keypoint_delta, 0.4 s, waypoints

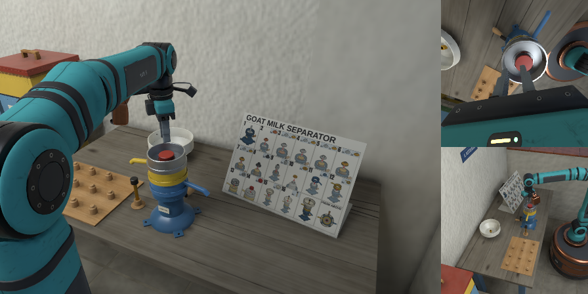R -163 438 823, 0 100 0, 34 0 -94, 24. Camera 724, 0 50 87, 100 0 0

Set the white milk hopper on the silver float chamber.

R488542667501500499501500499
